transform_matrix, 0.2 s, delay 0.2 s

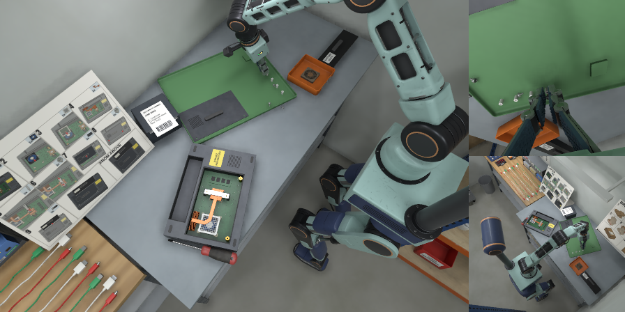R 565 -103 46, -14 -34 -93, 92 -38 0, 8. Base. Camera 177 574 884, 27 -36 -89, -79 -61 0
matrix: 0.356 0.924 -0.141 0.565 0.861 -0.383 -0.336 -0.103 -0.364 -0.002 -0.931 0.046; gripper: 0.008
base: 0.000 0.000 0.000

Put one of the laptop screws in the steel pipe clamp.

matrix: 0.357 0.923 -0.142 0.562 0.860 -0.384 -0.335 -0.107 -0.364 -0.002 -0.931 0.044; gripper: 0.000
